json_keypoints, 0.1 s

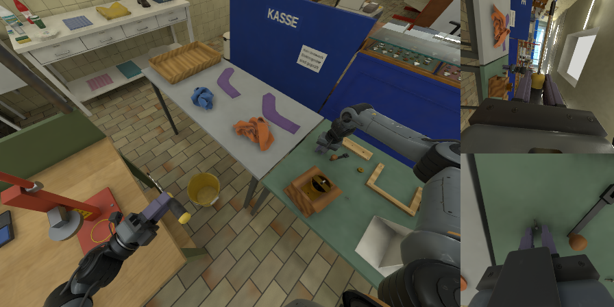R 428 -659 13, 6 -9 -99, -83 -56 0, 20. L 407 84 267, 42 -90 9, -3 8 100, 27. Base. Camera 222 -29 711, 48 -22 -85, -42 -91 0
{"right": {"points": [420.9, -648.6, 132.8, 444.4, -647.8, 13.4, 411.0, -670.2, 13.4]}, "left": {"points": [356.6, 192.5, 257.0, 406.5, 86.1, 290.5, 408.1, 82.4, 244.2]}, "base": [0.0, 0.0, 0.000]}

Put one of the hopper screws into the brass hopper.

{"right": {"points": [420.7, -648.6, 132.8, 436.1, -653.4, 13.5, 419.4, -664.7, 13.5]}, "left": {"points": [356.6, 192.5, 257.2, 407.0, 85.0, 277.5, 407.7, 83.4, 257.6]}}
